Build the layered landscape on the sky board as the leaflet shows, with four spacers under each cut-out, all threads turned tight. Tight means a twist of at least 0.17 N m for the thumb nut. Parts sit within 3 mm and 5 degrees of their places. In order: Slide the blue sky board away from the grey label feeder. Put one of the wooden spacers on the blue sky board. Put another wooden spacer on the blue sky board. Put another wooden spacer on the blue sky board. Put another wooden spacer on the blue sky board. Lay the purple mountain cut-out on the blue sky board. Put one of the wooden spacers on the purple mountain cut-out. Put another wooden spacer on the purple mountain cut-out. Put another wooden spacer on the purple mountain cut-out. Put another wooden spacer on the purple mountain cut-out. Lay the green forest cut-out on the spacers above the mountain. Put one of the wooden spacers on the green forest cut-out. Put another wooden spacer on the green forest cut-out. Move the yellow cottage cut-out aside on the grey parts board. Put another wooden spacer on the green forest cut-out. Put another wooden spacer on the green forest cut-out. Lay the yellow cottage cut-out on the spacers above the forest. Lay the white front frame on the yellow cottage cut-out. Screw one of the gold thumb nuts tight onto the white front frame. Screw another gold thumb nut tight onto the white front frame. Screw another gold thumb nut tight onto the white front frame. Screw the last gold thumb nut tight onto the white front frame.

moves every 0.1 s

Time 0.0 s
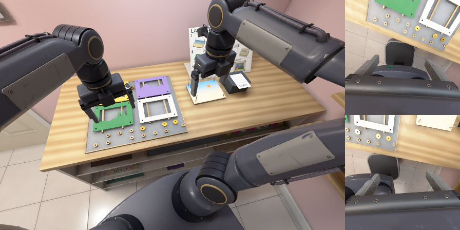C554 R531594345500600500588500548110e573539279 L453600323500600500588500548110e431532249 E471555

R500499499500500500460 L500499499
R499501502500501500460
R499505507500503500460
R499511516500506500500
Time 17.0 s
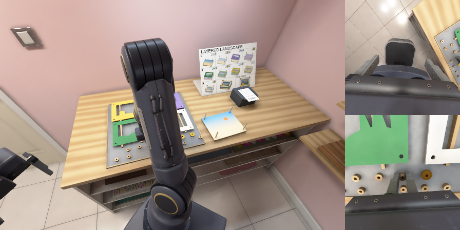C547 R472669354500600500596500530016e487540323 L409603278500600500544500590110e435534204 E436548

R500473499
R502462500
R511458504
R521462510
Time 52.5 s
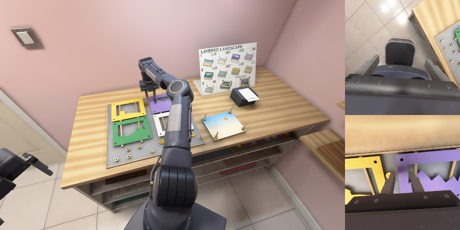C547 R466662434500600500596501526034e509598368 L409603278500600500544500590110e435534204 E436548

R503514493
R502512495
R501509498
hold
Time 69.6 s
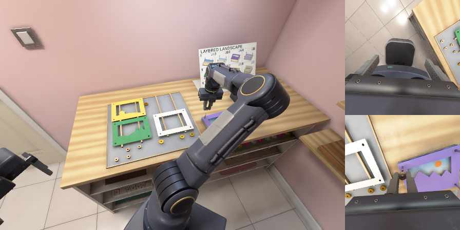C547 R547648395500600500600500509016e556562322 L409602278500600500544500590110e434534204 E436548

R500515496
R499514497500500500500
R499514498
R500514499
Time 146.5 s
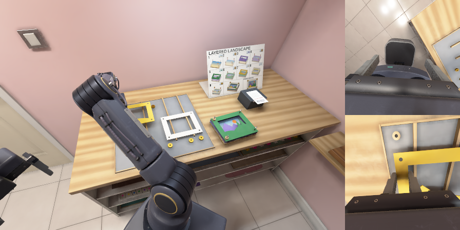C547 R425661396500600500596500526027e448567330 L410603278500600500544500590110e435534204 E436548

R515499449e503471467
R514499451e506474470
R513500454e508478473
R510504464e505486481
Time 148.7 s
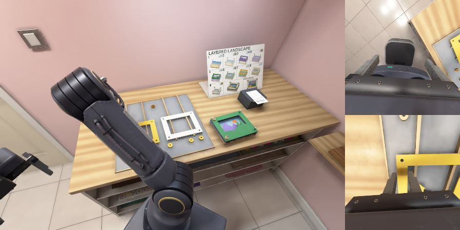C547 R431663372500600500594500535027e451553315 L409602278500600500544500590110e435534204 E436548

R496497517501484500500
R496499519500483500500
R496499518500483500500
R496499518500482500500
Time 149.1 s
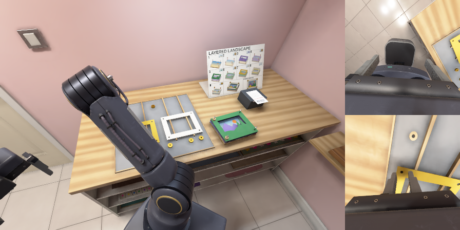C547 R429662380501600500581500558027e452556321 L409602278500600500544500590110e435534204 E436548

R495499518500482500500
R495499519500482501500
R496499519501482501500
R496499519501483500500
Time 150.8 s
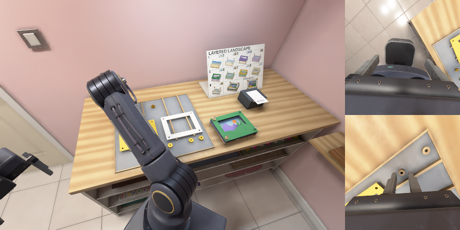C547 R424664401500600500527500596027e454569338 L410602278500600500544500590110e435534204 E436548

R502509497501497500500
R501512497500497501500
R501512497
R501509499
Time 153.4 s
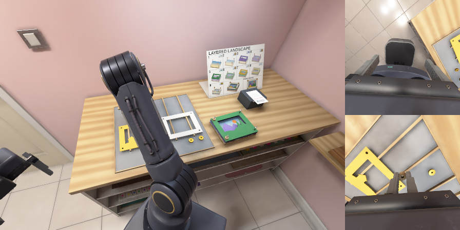C547 R454647401499600500535500594016e471552333 L409603278500600500544500590110e435534204 E436548

R555499500500507500500
R556499499500507499500
R553499499500506499500
R555499500500506500500
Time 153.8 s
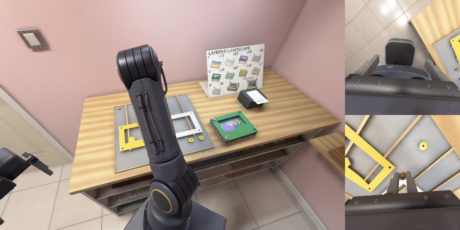C547 R477647401500600500544500590016e481548334 L409602278500600500544500590110e435534204 E436548

R555498500500507500500
R554498500500507500500e514499503
R554499499500507500500
R554499499500507499500
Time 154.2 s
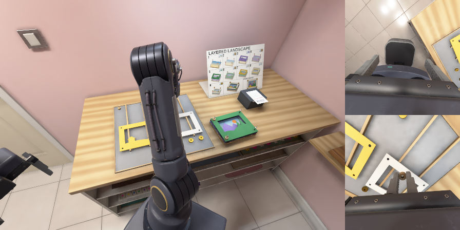C547 R498647401499600500552500585016e489548335 L409602278500600500544500590110e434534204 E436548

R554499500501506499500
R554499500501506500500
R555499500500507500500
R553499500500507500500
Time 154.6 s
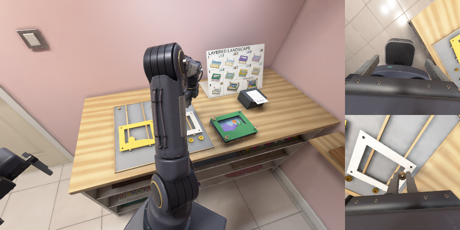C547 R524647402500600500562500579016e496550339 L409602278500600500544500590110e434534204 E436548

R554499500500507499500
R554499499500506499500
R554499499501506500500
R555499500501507500500e519519518
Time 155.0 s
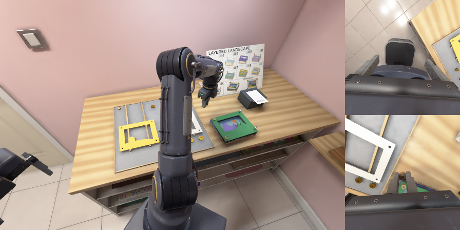C547 R548647402500600500569500572016e504555345 L409602278500600500544500590110e434534204 E436548

R554499500500507500500
R554499500500506500500
R555499499501506500500
R554499499501507500500
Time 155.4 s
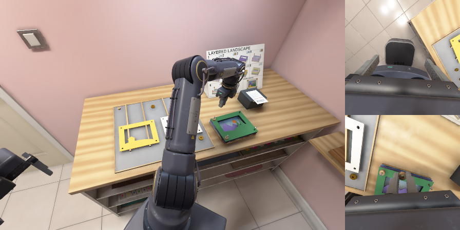C547 R572647402500600500576500565016e516565352 L409603278500600500544500590110e434534204 E436548

R553499500500507500500
R550500500500506499500
R545500499501505499500
R533499499501504500500
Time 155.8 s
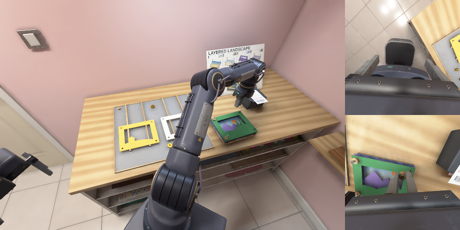C547 R591647402500600500581500559016e532578355 L409603278500600500544500590110e434534204 E436548

R520499499501503500500
R509499500
R503499499
hold
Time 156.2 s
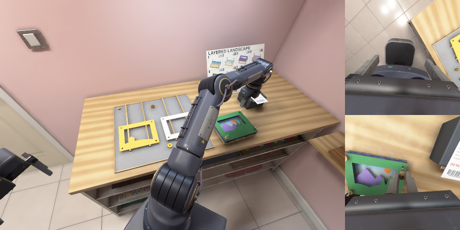C547 R599647402500600501583499556016e537581354 L409603278500600500544500590110e434534204 E436548

hold
R500504499499500500500
R500509500
R500513500
R500514499
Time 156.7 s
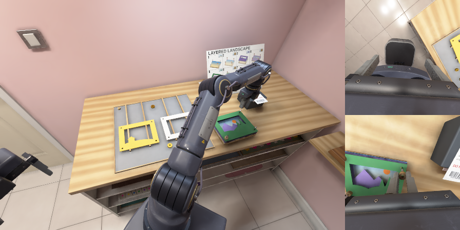C547 R599651402500600500583500556016e537583355 L409603278500600500544500590110e434534204 E436548

R500514499
R500512499
R499512499
R499514499
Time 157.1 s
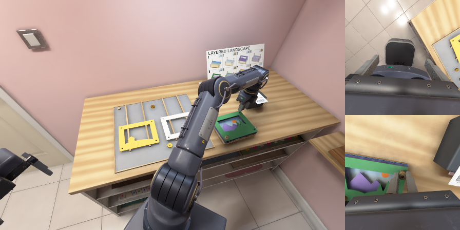C547 R599657402500600500583500556016e537585356 L409603278500600500544500590110e434534204 E436548

R500513499
R501509499500500500512e500509504
R500504499
hold
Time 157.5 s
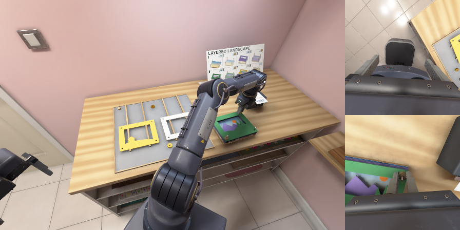C547 R599661402500600500583500556017e537588357 L409603278500600500544500590110e434534204 E436548

hold
hold
hold
R500493499
R500484499
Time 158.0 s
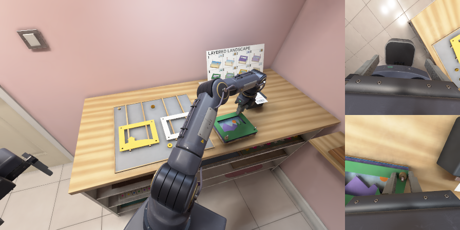C547 R599661402500600500583500556028e537588357 L409603278500600500544500590110e434534204 E436548

R500472499
R497465499
R480470500
R460482502500501500500
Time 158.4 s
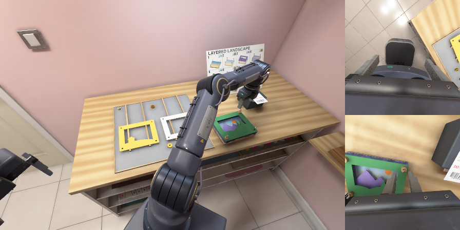C547 R595649403500600500583500556028e533580356 L409603278500600500544500590110e434534204 E436548

R449491504500502500500
R447497504500502500500
R448499503499502500500
R447499503499502501500e465482495
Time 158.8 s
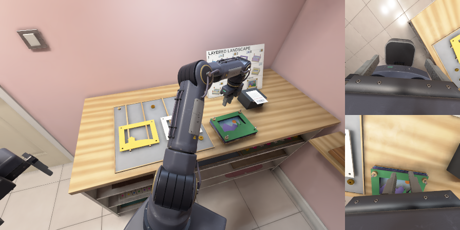C547 R573647405500600500585500553028e517568354 L409603278500600500544500590110e434534204 E436548

R447499503500502501500e466484493
R448499503500502500500
R448499503
R448499503500502500500
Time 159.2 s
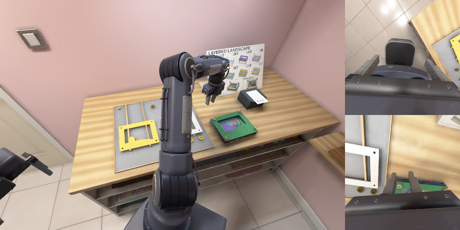C547 R550647407500600500586500551028e503561350 L409602278500600500544500590110e434534204 E436548

R447499503
R448499503500502500500
R447499504
R448499504500502501500e477496493
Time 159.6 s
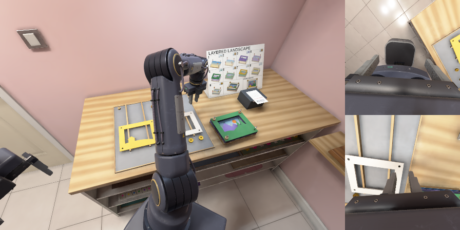C547 R527647409501600500588499548028e493556346 L409602278500600500544500590110e434534204 E436548

R448499503500502501500e477498494
R449499503e478499494
R448499503500502500500
R447499503
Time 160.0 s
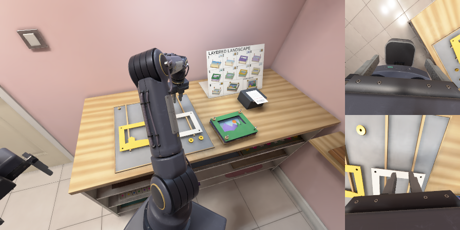C547 R504647411500600500589500546028e483555343 L409603278500600500544500590110e434534204 E436548

R448499503500502500500
R448499503
R448499503500502501500
R447499503500502501500
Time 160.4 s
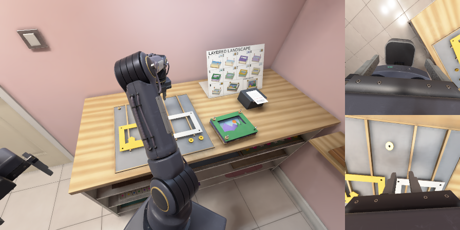C547 R481647413500600500590500543028e474557341 L409603278500600500544500590110e435534204 E436548

R448499503e475513499
R448499503500502500500
R447499504
R449499503500502501500
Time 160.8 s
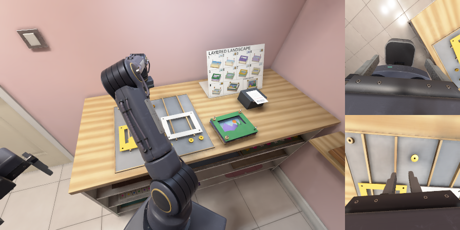C547 R458647415501600500591500541028e464563341 L409602278500600500544500590110e435534204 E436548

R448499503500502501500
R448499503
R447500503500502500500
R449502503
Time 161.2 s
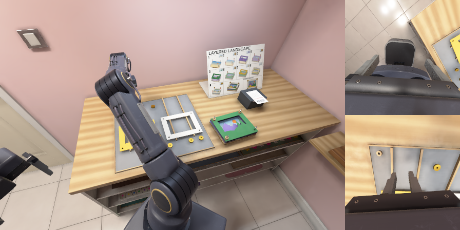C547 R435647417500600499593500538028e456573343 L409602278500600500544500590110e435534204 E436548

R456511503501502501500
R462520502
R474527501
R485531500500500500500
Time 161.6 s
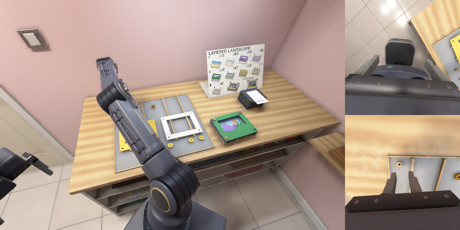C547 R419655418500600500593500536028e451587348 L410602278500600500544500590110e435534204 E436548

R494525500
R498516500
R500507499
hold
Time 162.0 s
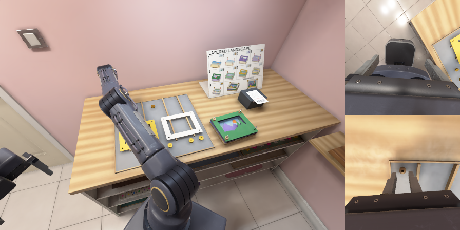C547 R417663419500600499593500536028e450593349 L410602278500600500544500590110e435534204 E436548

hold
hold
R500501499500503500500
R500504499500505500500
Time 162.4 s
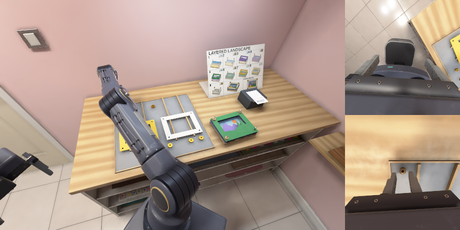C547 R417664419500600499594500533028e450593349 L410602278500600500544500590110e435534204 E436548

R501508499501506501500
R501510500501507501500
R500511499
R500511499
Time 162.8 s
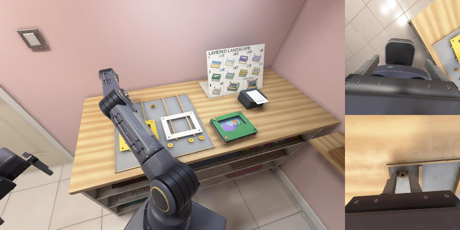C547 R416669419499600500596501527028e450595349 L410602278500600500544500590110e435534204 E436548

R501506499
hold
hold
R500499499500500500472
